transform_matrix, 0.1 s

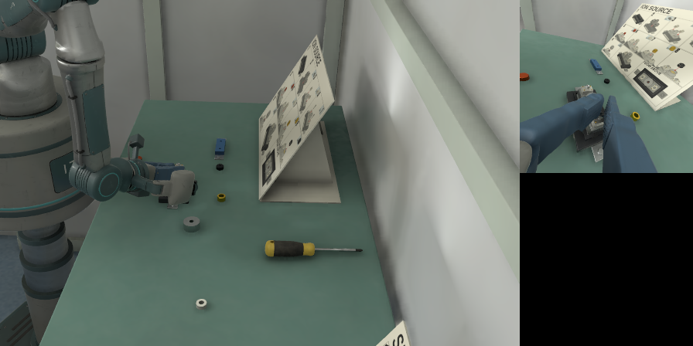R 414 54 886, 15 90 -41, 99 -14 5, 6. Camera 1051 -894 1601, -35 77 -53, 90 43 3
matrix: 0.013 0.988 0.152 0.414 0.412 -0.144 0.900 0.054 0.911 0.051 -0.409 0.886; gripper: 0.006

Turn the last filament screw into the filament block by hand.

matrix: 0.014 0.988 0.151 0.414 0.411 -0.144 0.900 0.055 0.911 0.049 -0.408 0.885; gripper: 0.016
